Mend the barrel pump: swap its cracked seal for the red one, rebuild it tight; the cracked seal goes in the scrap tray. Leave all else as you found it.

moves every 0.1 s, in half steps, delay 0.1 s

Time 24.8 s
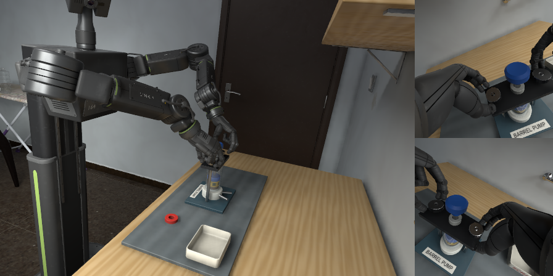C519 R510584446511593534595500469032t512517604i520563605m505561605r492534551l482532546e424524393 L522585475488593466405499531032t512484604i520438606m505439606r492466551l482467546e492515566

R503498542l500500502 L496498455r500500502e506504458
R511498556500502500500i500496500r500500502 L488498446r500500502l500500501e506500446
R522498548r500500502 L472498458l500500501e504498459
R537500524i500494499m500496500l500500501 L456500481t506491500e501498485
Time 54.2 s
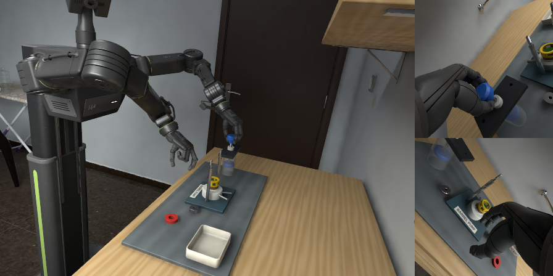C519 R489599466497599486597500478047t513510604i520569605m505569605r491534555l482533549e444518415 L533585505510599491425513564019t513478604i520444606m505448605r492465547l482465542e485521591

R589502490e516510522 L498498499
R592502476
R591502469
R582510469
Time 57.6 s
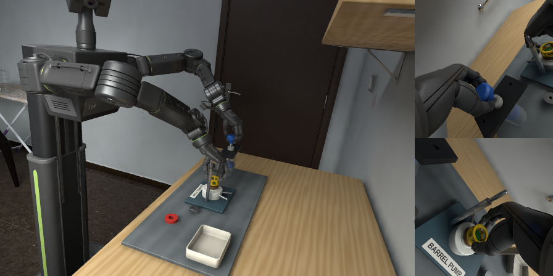C519 R516604461497599486597500478033t513516604i520561606m505561605r491534552l482533547e448528420 L533586505510599491425513564019t513478604i520445605m506449604r492464547l482465542e485521591

R496474498
R496484498r500500498l501501498
hold
hold
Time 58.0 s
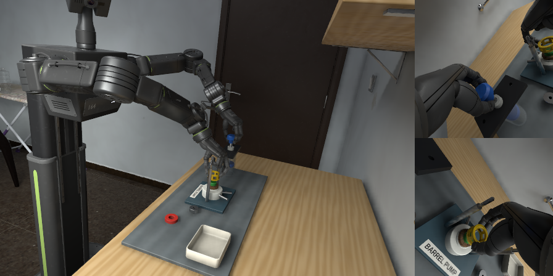C519 R516600461497599486598500478032t513516605i520561606m505561605r492534550l482534545e448526419 L533586505510599491425513564019t513478604i520445605m506449604r492464547l482465542e485521591

Rr500501498l500501499 Lt500489498i499508498m500503499
hold
R493498501
R470496509
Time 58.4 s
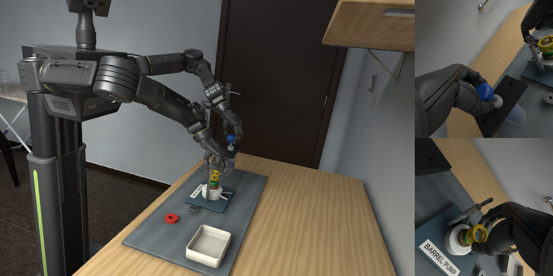C519 R516600461497599486598500478032t513516605i520561606m505561605r492535548l482535543e448526419 L533586505510599491425513564019t512478604i520445605m506448604r492464547l482465542e485521591

R442496519
R415496528e490486485
R399498528e487486482
R397514498e478494468
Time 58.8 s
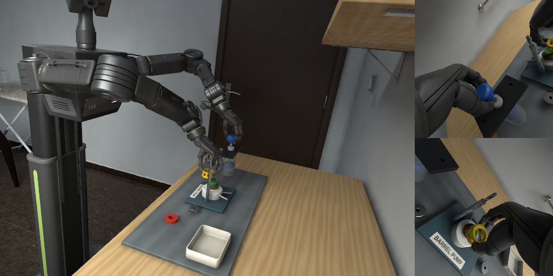C519 R509599463497599486597499478032t513516605i520561606m505561605r492535548l482535543e447525417 L533586505510599491425513564019t512478604i520445605m506448605r492464547l482465542e485521591

R405532461e467506451
R419552426
R431562407
R445566408
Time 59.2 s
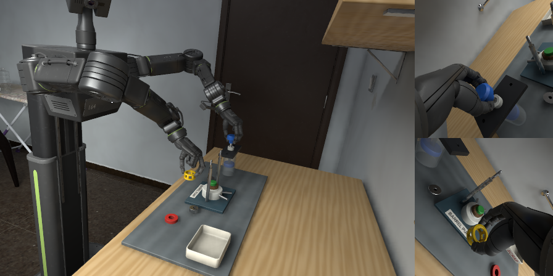C519 R495603460498599486597499478032t513516605i520561606m505561605r492535548l482535543e442525411 L533586505510599491425513564019t512478604i520445605m506448605r492464547l482465542e485521591

R454566419e454534446
R468560445e473530470
R480552469499500502500
R490534488
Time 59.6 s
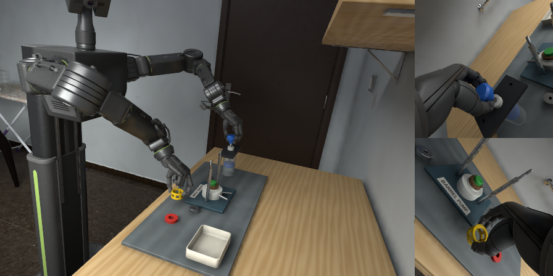C519 R487614447497599486598500478032t513516605i520561606m505561605r492535548l482535543e434530401 L533586505510599492425513564019t512478604i520445605m506448605r492464547l482465542e485521591

hold
hold
hold
Lt502488497
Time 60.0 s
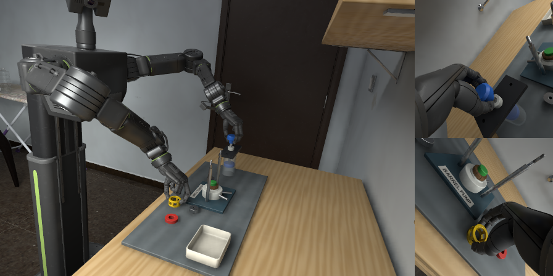C519 R486618445497599486598500478032t513516605i520561606m505561605r492535548l482535543e434533401 L533586505510599492425513564019t512478604i520445605m506448605r492464547l482465542e485521591

hold
hold
hold
hold
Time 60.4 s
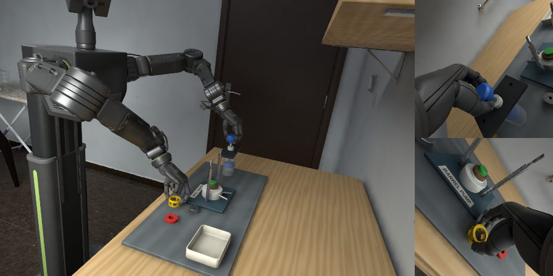C519 R486618445497599486598500478032t513516605i520561606m505561605r492535548l482535543e434533401 L533586505510599492425513564019t512478604i520445605m506448605r492464547l482465542e485521591

Rt501508499i500495499m500497499r500501500
Rt500502500i500499500m500499500r500501500
Rt500499500i500501500m500501500r500499500
Rt500499500i500502500m500502500r500499500
Rt500498500i500502500m500502500
Rt500498500i500503500m500503500
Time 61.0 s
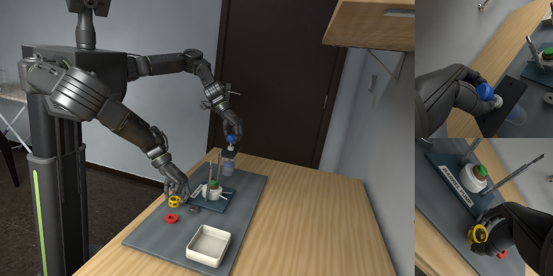C519 R486618445497599486598500478036t512514605i521563606m505563605r492534548l482535543e434533401 L533586505510599492425513564019t512478604i520445605m506448605r492464547l482465542e485521591

Rt500496500i499506500m500505500r500500501l500500501
Rt500497500r500499503l500499503
Rt500499500
Ri500500499r500500505l501498503
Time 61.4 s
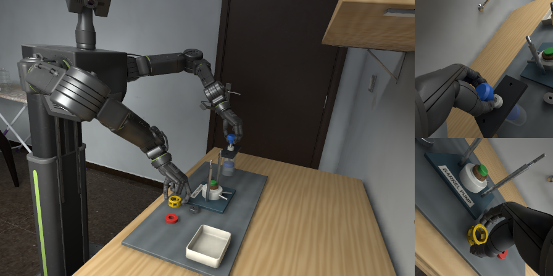C519 R486618445497599486598500478045t512510605i520568606m505568605r492534550l482534545e434533401 L533586505510599492425513564019t512478604i520445605m506448605r492464547l482465542e485521591

R498498499r500500504l500499503
Rl500499502
R497488501r500500502
R500464504l500500501
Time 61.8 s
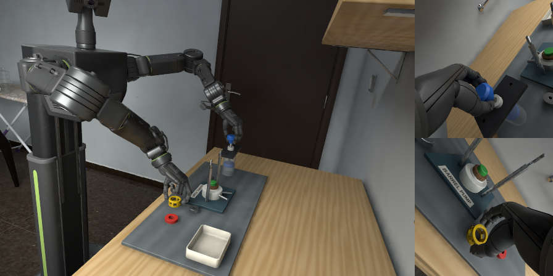C519 R486618445497599486598500478045t512511605i520568605m505568605r492534554l482533548e434533401 L533586505510599492425513564019t512478604i520445605m506448605r492464547l482465542e485521591

R506442519l500500502
R519432550e525462529
R531434582e548468555
R544442605e561474573
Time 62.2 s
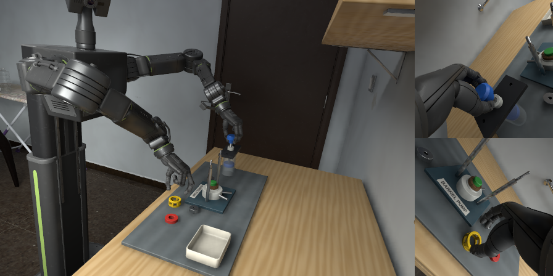C519 R488610449497599486598500478045t512511605i520568605m505568605r492534555l482533550e434529402 L533586505510599492425513564019t512478604i520445605m506448605r492464547l482465542e485521591

R553450605e563482583
R568464577e550488572
R581476540
R588488504
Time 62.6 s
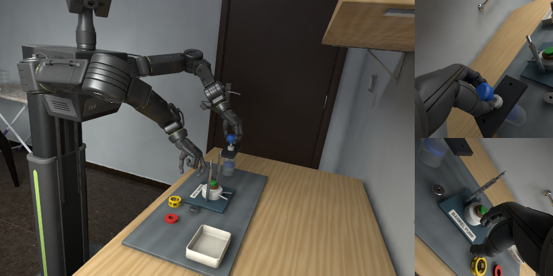C519 R498603464496599486598501478045t512511605i520568605m505568605r492534555l482533550e444525414 L533586505510599491425513564019t512478604i520445605m506448605r492464547l482465542e485521591

R589498481
R580510472
R564522473e510524515
R540534480e510526515
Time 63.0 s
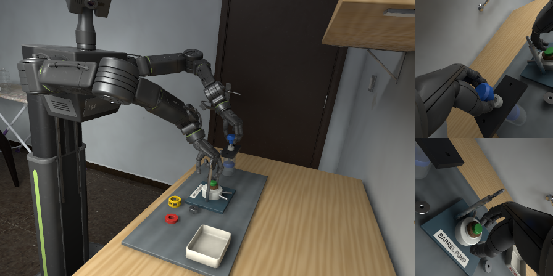C519 R512603463496599486597501478045t512511605i520568605m505568605r492534555l482533550e447527419 L533586505510599492425513564019t512478604i520445605m506448605r492464547l482465542e485521591

R520536488
R505528494501500498500
hold
hold
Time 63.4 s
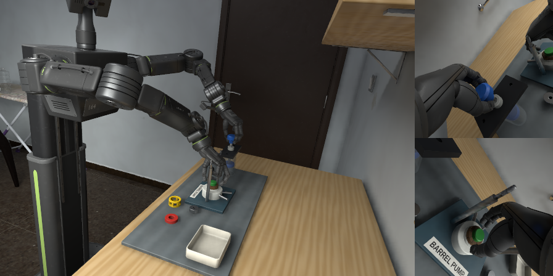C519 R516608461496599486597501478045t512511605i520568605m505568605r492534555l482533550e449530421 L533586505510599491425513564019t512478604i520445605m506448605r492464547l482465542e485521591

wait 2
Rt500501500i500499500m500499500
Rt500505500i500495500m500495500
hold
Rt500505500i500495500m500495500
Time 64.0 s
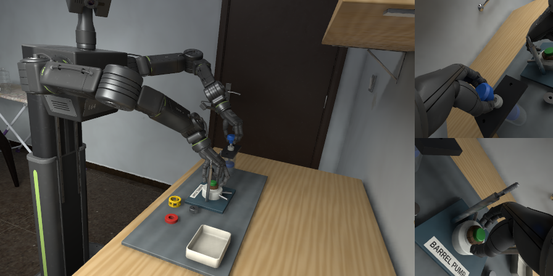C519 R516608461496599486597500478042t512512605i520566605m505566605r492534555l482533550e449531420 L533586505510599491425513564019t512478604i520445605m506448605r492464547l482465542e485521591

Rt500505500i500496500m500495500
Rt500505500i500496500m500495500
Rt500505500i500496501m500495500
Rt500505500i500496501m500495500
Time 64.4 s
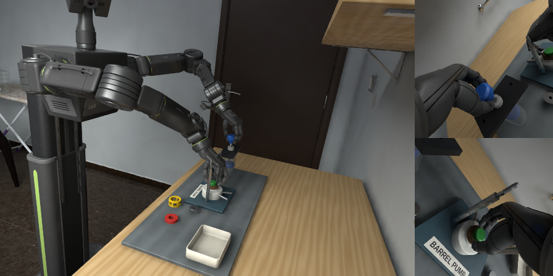C519 R516608461496599486597500478029t513518605i520560605m505560605r492534555l482533550e449531420 L533586505510599491425513564019t512478604i520445605m506448605r492464547l482465542e485521591

Rt500505500i500495500m500495500
Rt500505500i500493500m500495500
Rt500500499i500493499m500500499
Rt500504499i500498499m500498499
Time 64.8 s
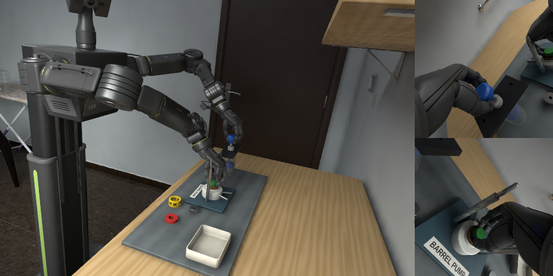C519 R516608461497599486597500478021t513522605i520556606m505555606r492534555l482533550e449531420 L533586505510599491425513564019t512478604i520445605m506448605r492464547l482465542e485521591

Rt501510497i499496498m500496498r500500499l501500499
Rt501514497i499494498m500494498r500500497l501500498
R496498500t501514496i499492498m500493498
R493482501l501500498
